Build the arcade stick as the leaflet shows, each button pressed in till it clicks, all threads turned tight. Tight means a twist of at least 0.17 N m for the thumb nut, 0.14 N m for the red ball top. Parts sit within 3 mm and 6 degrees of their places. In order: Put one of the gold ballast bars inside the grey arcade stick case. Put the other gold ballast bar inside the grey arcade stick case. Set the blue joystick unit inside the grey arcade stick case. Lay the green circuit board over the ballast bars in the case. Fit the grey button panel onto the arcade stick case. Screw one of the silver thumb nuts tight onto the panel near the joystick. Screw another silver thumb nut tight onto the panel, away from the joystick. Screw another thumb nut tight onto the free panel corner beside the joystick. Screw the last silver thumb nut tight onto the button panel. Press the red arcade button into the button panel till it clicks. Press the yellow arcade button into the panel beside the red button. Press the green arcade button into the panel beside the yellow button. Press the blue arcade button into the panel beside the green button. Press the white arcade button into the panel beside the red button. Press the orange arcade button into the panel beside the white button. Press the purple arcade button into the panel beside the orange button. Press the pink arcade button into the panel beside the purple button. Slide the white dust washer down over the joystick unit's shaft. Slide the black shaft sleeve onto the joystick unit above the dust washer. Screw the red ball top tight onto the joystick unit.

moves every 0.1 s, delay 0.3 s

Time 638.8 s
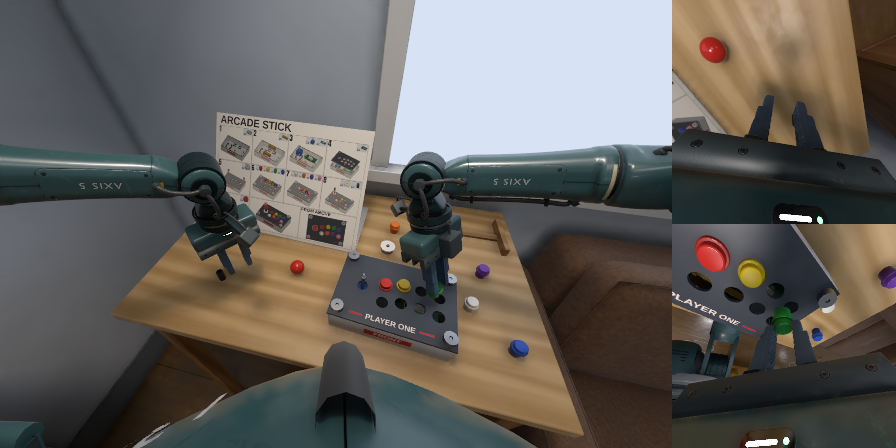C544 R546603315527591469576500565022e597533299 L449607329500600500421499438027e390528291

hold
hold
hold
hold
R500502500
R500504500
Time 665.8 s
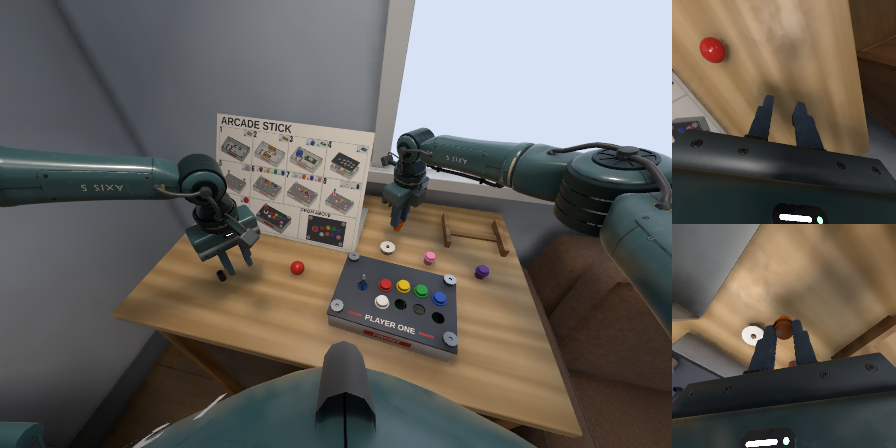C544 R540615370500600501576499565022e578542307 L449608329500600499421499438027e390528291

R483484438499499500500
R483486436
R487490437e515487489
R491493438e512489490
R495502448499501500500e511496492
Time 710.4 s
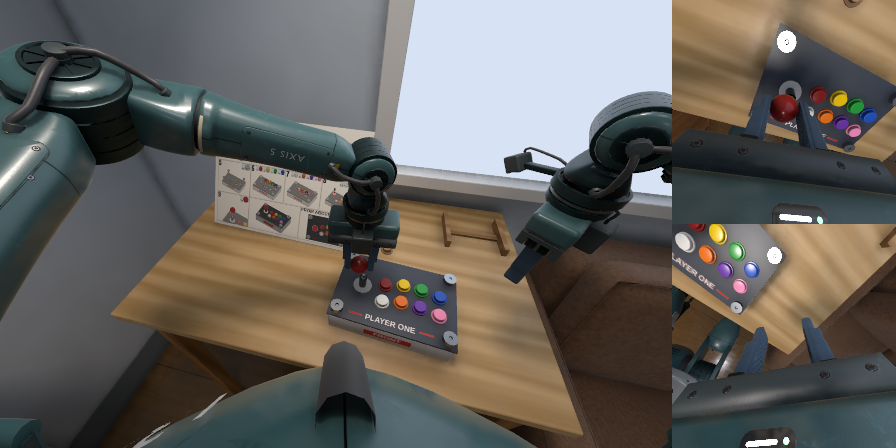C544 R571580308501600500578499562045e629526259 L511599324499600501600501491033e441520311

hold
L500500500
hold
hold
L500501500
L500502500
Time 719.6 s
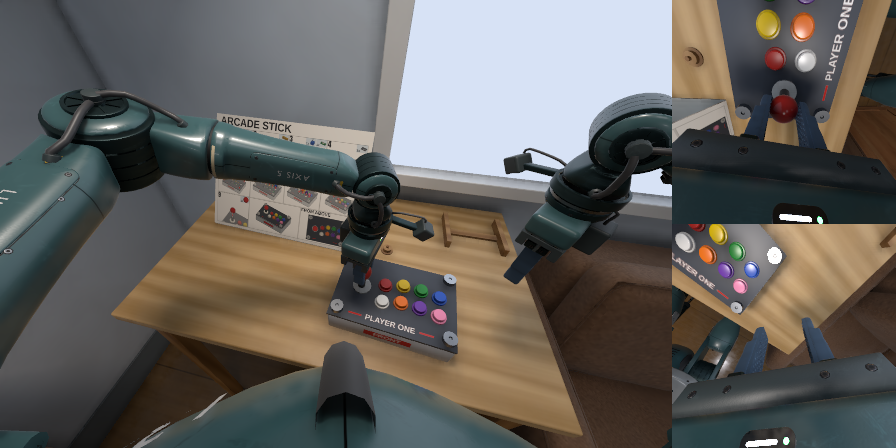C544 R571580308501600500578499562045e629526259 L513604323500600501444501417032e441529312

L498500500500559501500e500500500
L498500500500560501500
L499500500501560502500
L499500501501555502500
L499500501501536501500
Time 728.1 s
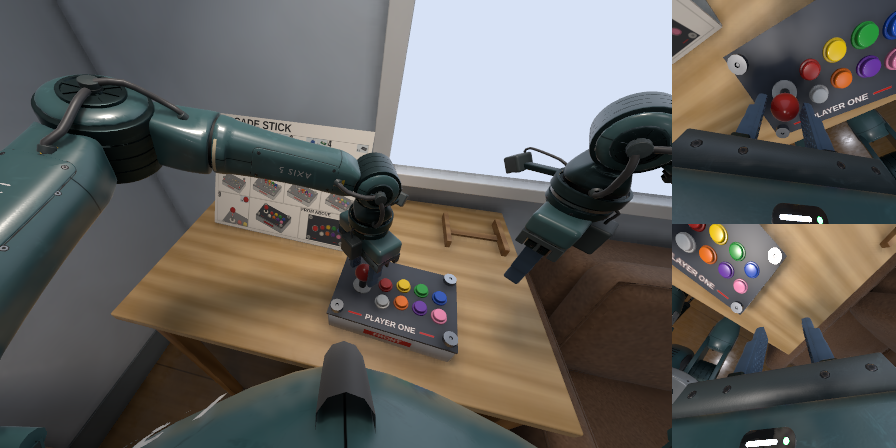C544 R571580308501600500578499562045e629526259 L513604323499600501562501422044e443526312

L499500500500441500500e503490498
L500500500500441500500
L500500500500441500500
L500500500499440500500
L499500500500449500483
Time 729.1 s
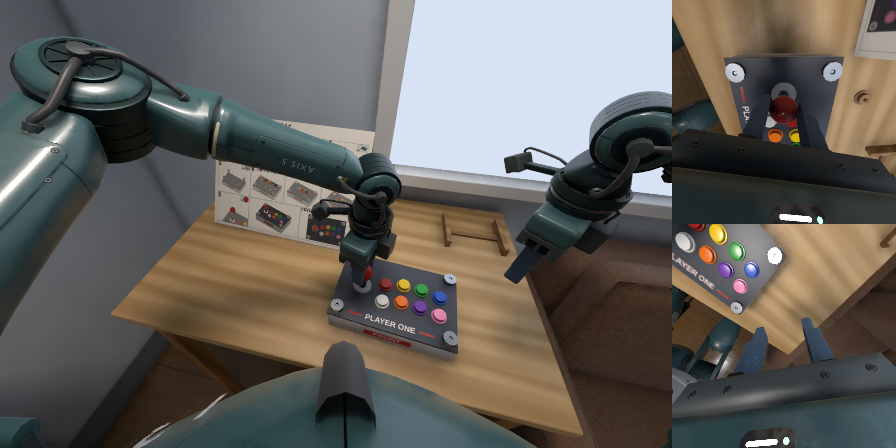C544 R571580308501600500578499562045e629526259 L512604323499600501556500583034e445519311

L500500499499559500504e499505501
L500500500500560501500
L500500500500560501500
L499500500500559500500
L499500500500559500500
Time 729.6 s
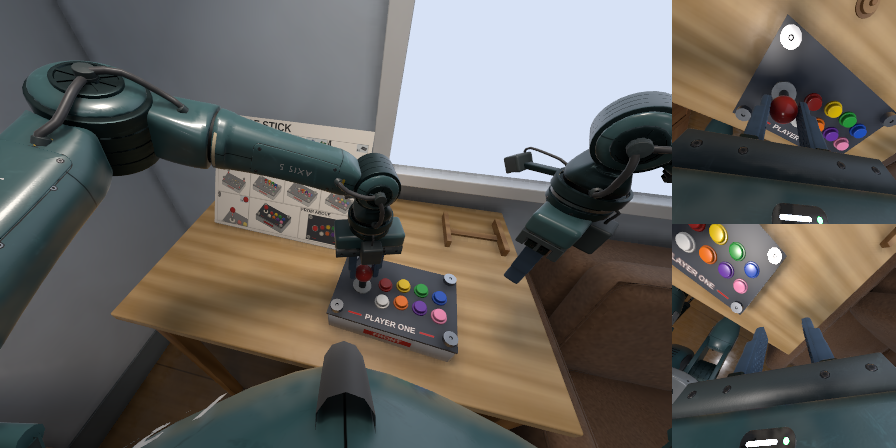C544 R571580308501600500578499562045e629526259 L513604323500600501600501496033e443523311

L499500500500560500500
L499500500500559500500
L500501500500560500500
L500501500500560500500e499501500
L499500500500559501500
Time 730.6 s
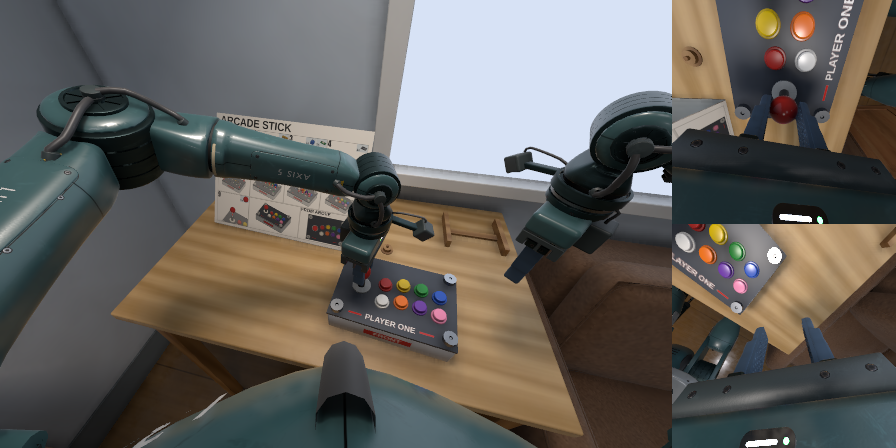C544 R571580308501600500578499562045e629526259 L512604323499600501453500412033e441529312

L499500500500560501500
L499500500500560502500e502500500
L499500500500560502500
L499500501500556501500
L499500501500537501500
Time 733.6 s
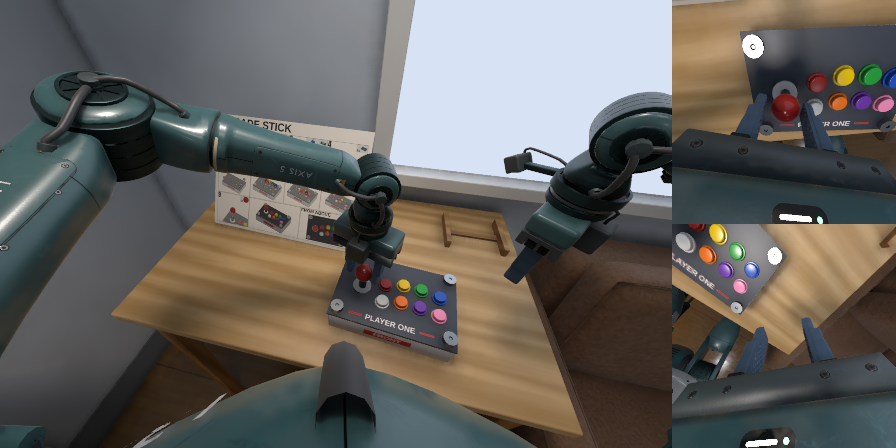C544 R571580308501600500578499562045e629526259 L513604323499600500589501454044e443525312

L500500500500440500500
L499500500500441500500
L499500500500448500483e504489497
L500500500500488500500
L501500500500530500500
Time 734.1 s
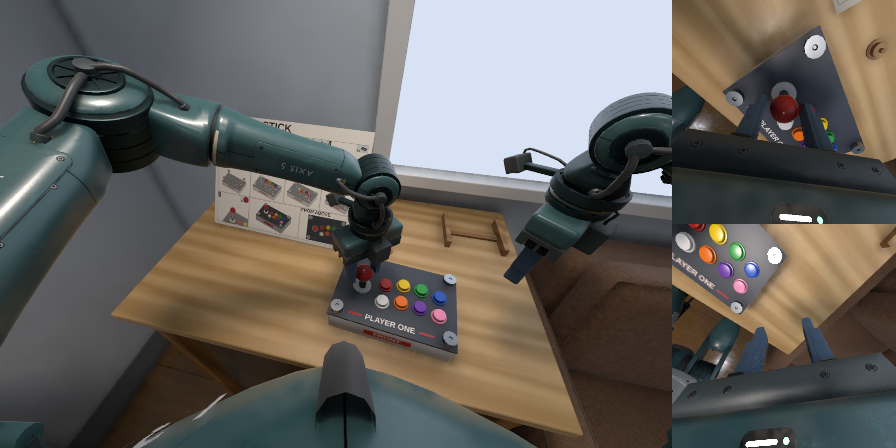C544 R571580308501600500578499562045e629526259 L512604323499600501583500555044e444522311

L500500500500554500500
L500500500500560500500
L500500499500561500493
L500500499500559501504
L500500499500560501500
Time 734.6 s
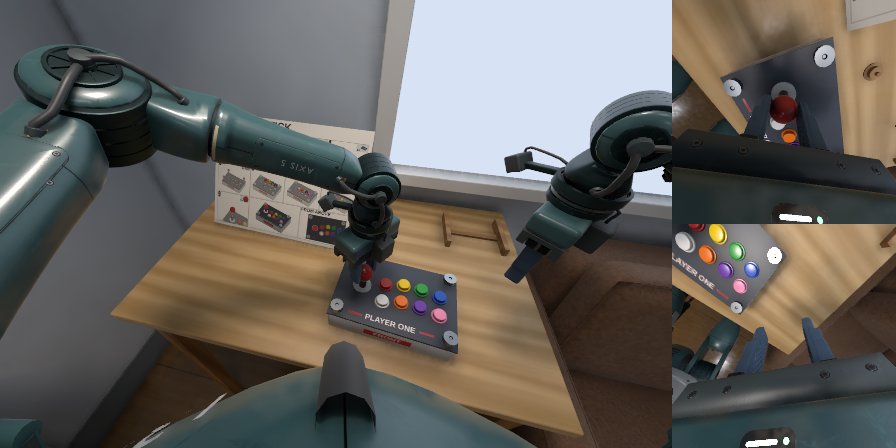C544 R571580308501600500578499562045e629526259 L512604323499600501576500565033e444521311

L499500499499560501500
L499500500499560500500e498505501
L499500500499560500500
L499500500500560500500
L499500499500556501500
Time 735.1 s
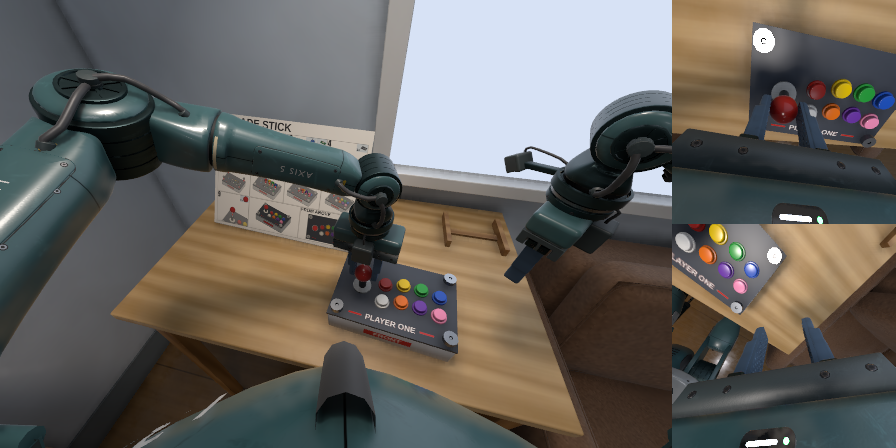C544 R571580308501600500578499562045e629526259 L513604323499600501589501455033e443525312

L499500499500544501500
L499500500500529501500
L499500500500522500500
L499500500500520500500
L499500500500519501500
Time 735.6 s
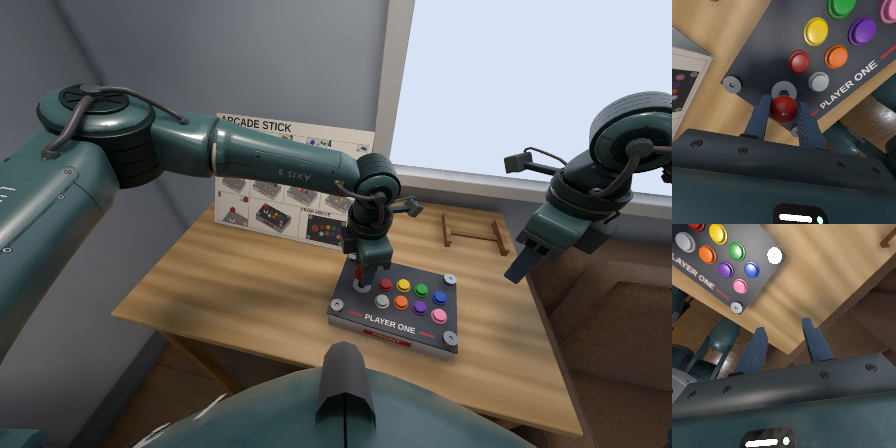C544 R571580308501600500578499562045e629526259 L513604323499600501513501401033e442528312

L499500500500522501500
L499500500500535501500
L499500500500550500500e500500500
L499500500500557500500
L499500500500560501500
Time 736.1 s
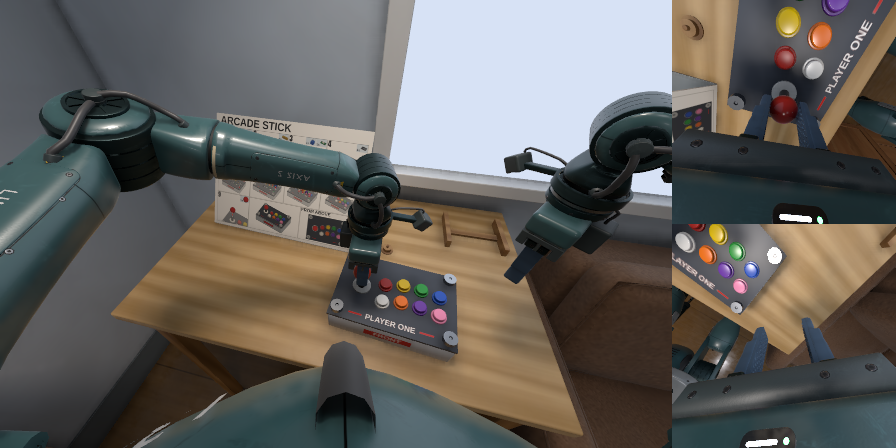C544 R571580308501600500578499562045e629526259 L513604323499600500475500403033e441529312

L499500500500559501500
L499500500500559501500
L498500500500560501500
L498500500500560501500
L498500500500560502500e502499500
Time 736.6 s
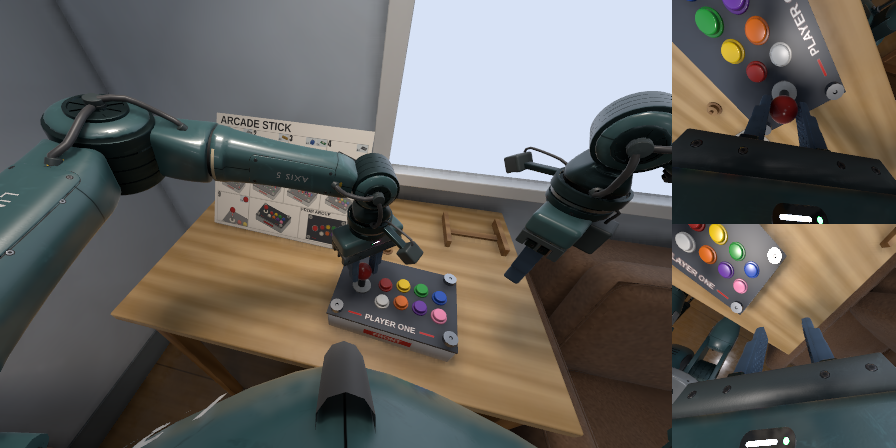C544 R571580308501600500578499562045e629526259 L513604323500600501406500467033e441531312

L499500500501556502500
L499500500501536502500
hold
hold
hold
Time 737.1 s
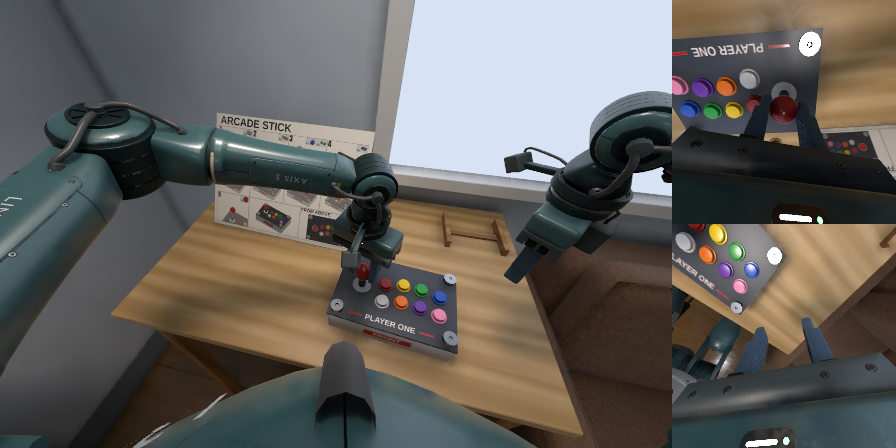C544 R571580308501600500578499562045e629526259 L512604323500600500424500565033e440532313

L499499501500477501511
L499499501500455501500
L500500500500444500500
L501500499500443500500
L501500500500442500500
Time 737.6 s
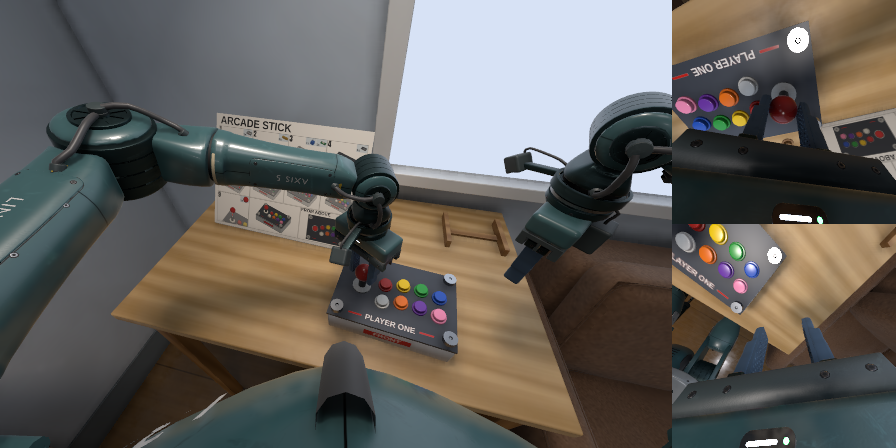C544 R571580308501600500578499562045e629526259 L512604323499600500425500567039e440532313

L501500500500443500500
L501500500500443500500e502493499
L500500500500443500500
L500500500500443500500
L500500500500443500500
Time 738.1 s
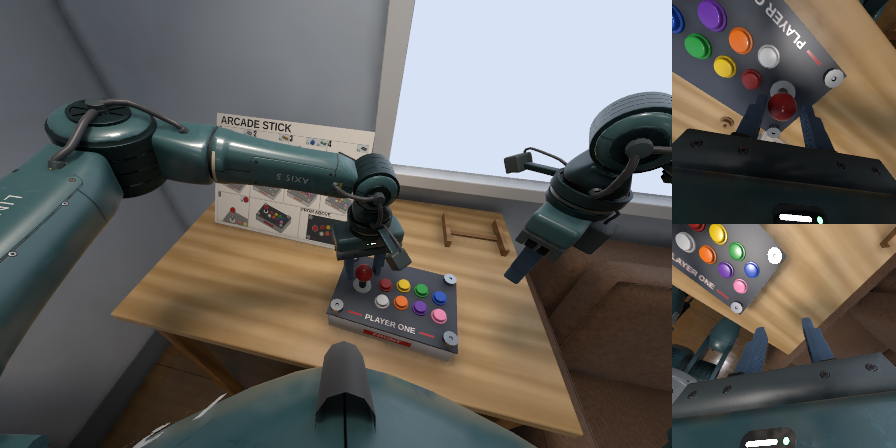C544 R571580308501600500578499562045e629526259 L512604323499600501404499472044e441531312

L500500500499443500500
L501500500500444500500
L501500500500444500500
L500500500500443500500
L500500500500443500500
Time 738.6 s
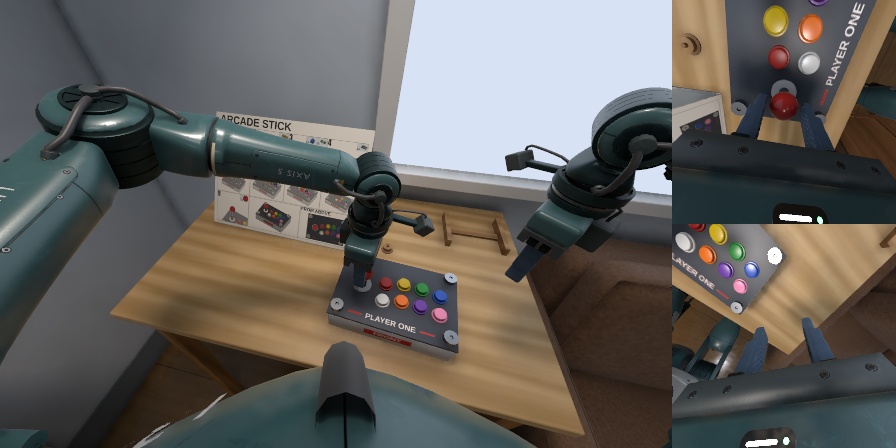C544 R571579308501600500578499562045e629526259 L512603323499600501464500407044e442528312

L500500500500442500500
L500500500500443500500
L500501500500443500500e502491499
L500501500500444500500
L500500500500443500500
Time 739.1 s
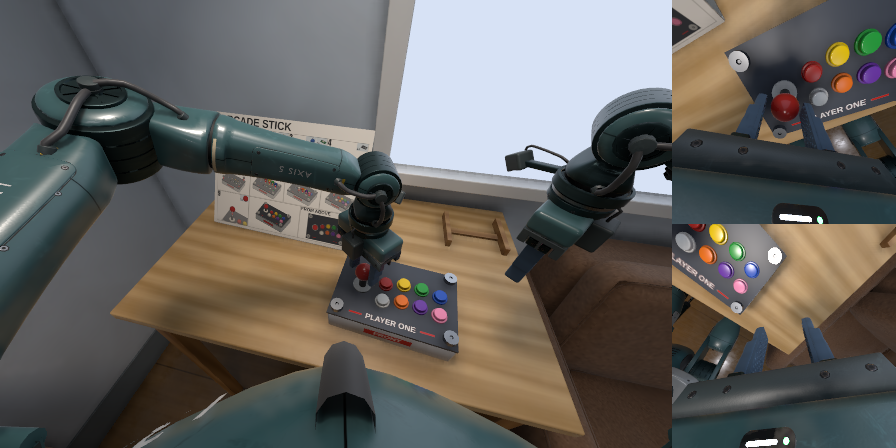C544 R571579308501600500578499562045e629526259 L513603323499600501560501420044e442526312

L500500500500444500500
L500499500500450500483
L500500500500488500500
L500500500500529500500
L500500500500552500500
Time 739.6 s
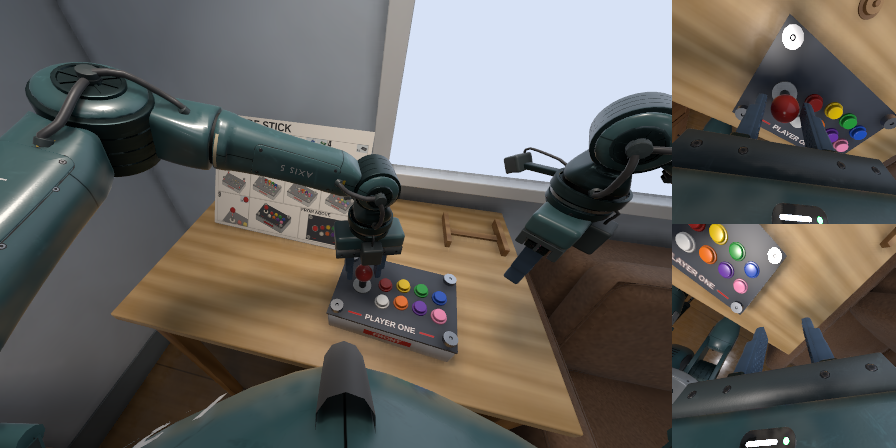C544 R571580308501600500578499562045e629526259 L513604323499600501598501518044e444523311

L500500500500556500500
L500500500500557500500
L499500500500557500493e500504501
L499500500500557500504
L499500500500557500500
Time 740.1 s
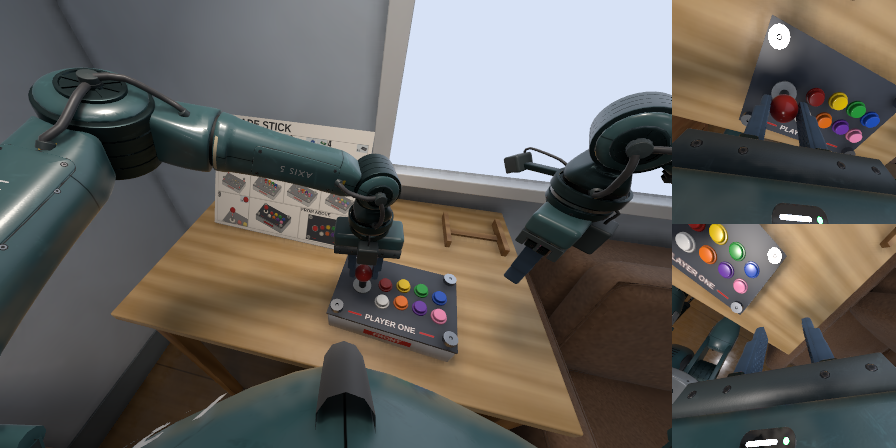C544 R571580308501600500578499562045e629526259 L513604323499600501598501478033e443525312

L499500499500558501500
L500500500500489500500
hold
hold
hold
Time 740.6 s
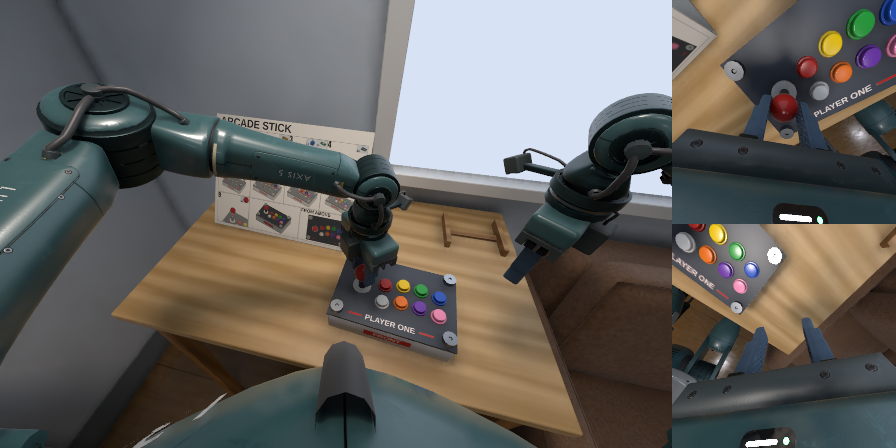C544 R571580308501600500578499562045e629526259 L513605323499600500534500406033e442528312

hold
L501500501501505499492
L501500501501511499500
L500500500500515500500
L500500501500515500500
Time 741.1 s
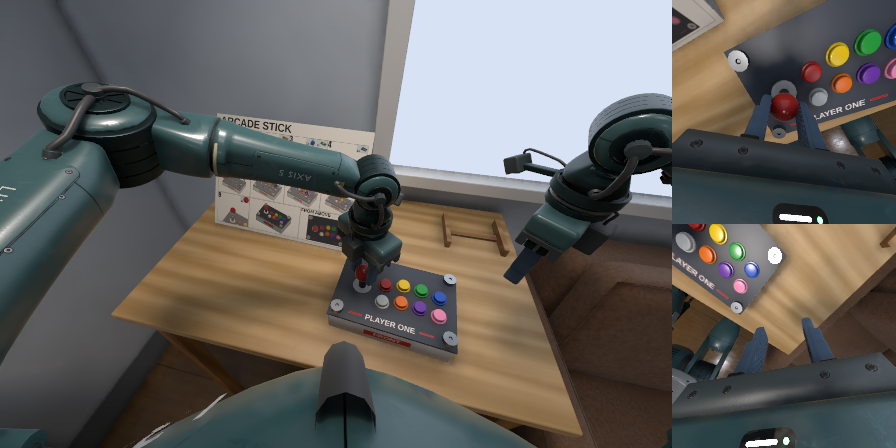C544 R571580308501600500578499562045e629526259 L513605323499600500560500420032e442528312

L500500500500510500500
hold
hold
L500500500501501499512
hold
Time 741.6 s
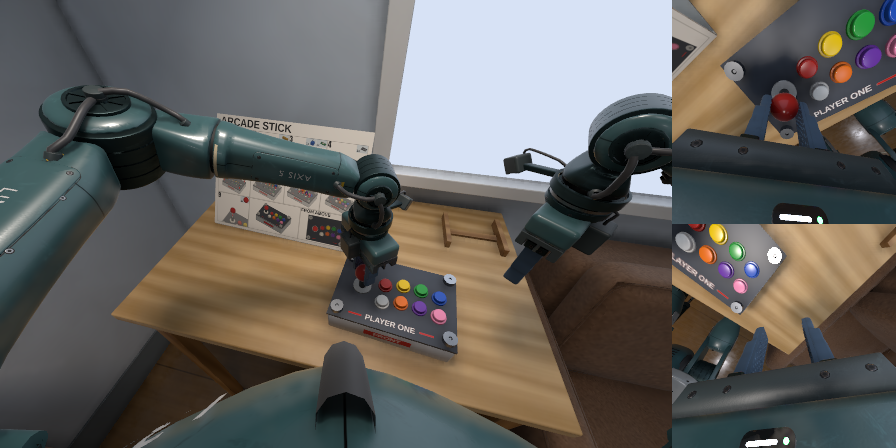C544 R571580308501600500578499562045e629526259 L513605323500600500543500410032e442528312

L500500501500500500500
hold
hold
L500500499
hold
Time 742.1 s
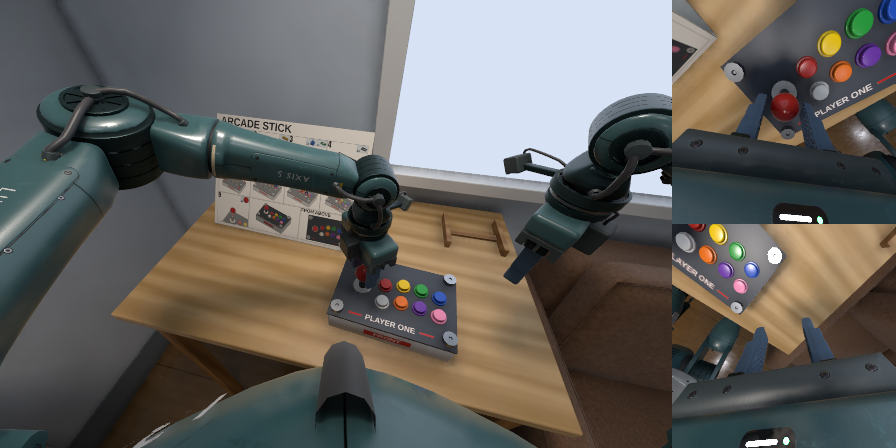C544 R571580308501600500578499562045e629526259 L513605323500600501542501409044e442528312

hold
hold
R500500500500500500540 L500484500
R500500500500500500540 L499470500
R500500500500500500540 L491469499
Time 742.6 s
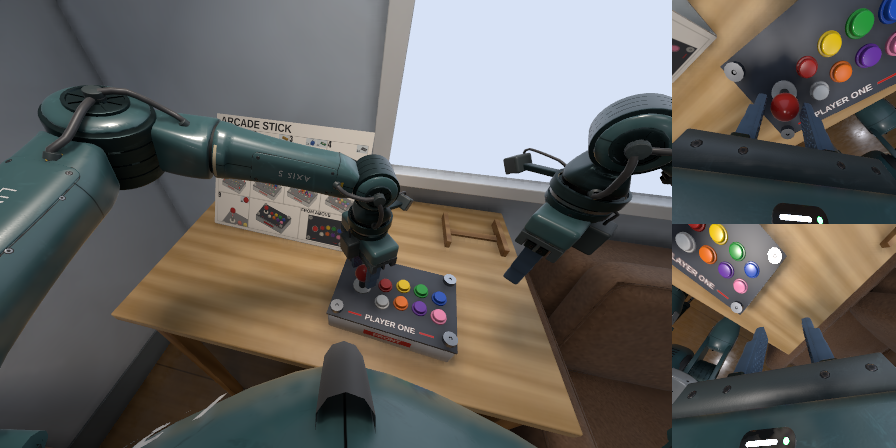C544 R571580308501600500578499562045e629526259 L513605323500600500542500409044e442528312

R500500500500500500540 L480480497500499500500
R500500500500500500540 L464487494e464485493
R500500500500500500537 L451487492500499500540
L444488490500499500540
L441488490500498500540
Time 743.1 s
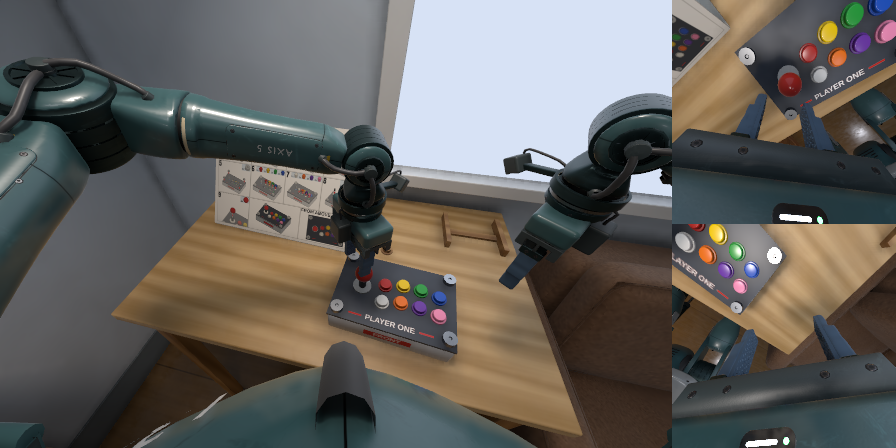C544 R571581308501600500578499562077e629526259 L507593322500600501543501410044e437523311

L441488490500498501540
L440487490500498501540
L441488490499499501535
L443489491499499500500e452501462
L449490492
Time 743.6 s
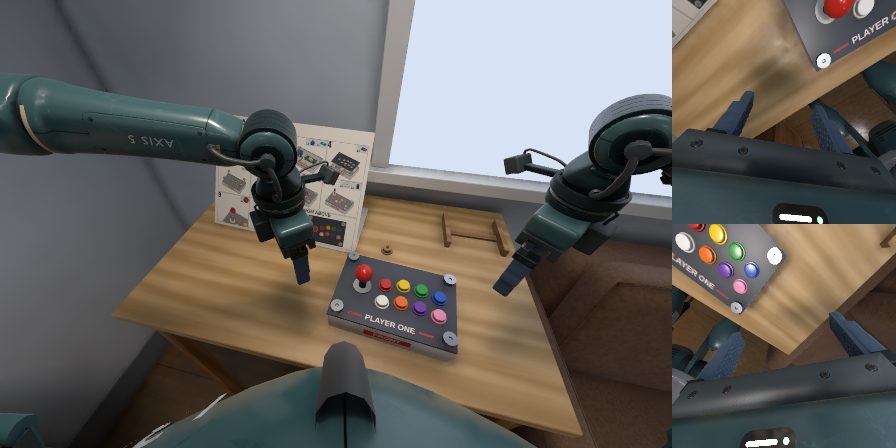C544 R571581308500600500578500562110e629527259 L478587317500600501546501411079e409518302

L457491493500499501500
L470494495
L481496498500499501500
L491498499
hold
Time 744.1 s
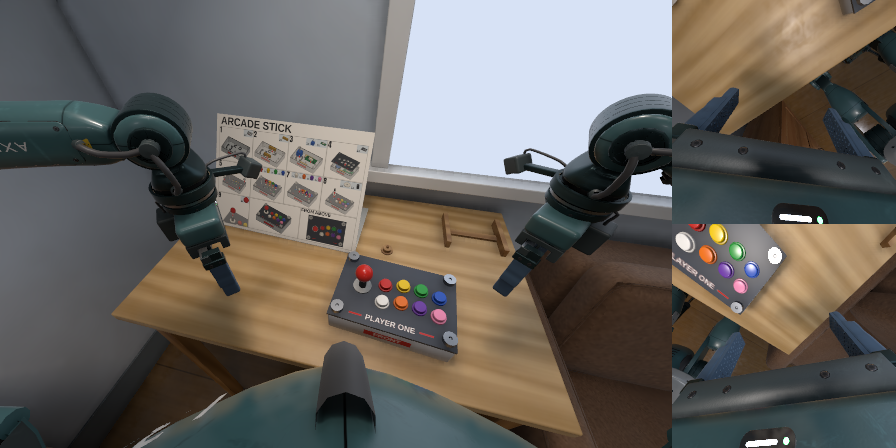C544 R571581308500600500578500562110e629527259 L453582312501600501547500412109e385519283

hold
hold
hold
hold
hold
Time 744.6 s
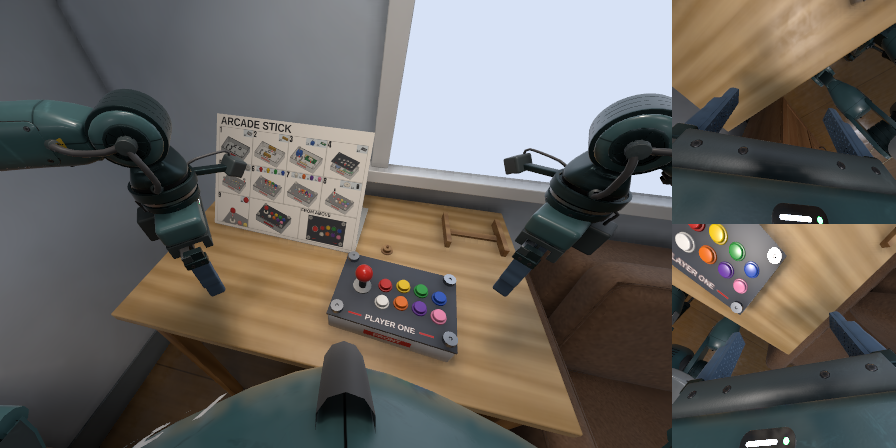C544 R571581308500600500578499562110e629527259 L449581312500600501548500412109e382520279

hold
hold
hold
hold
hold
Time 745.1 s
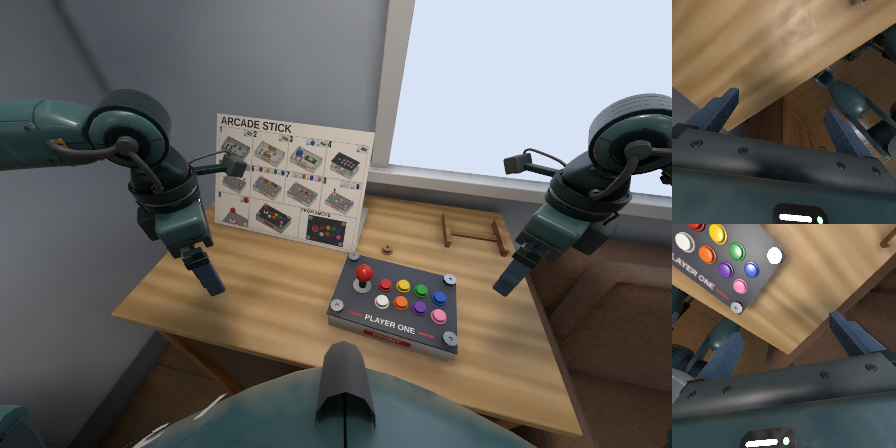C544 R571581308501600500578499562110e629526259 L449581312500600501548500412109e382520279

done
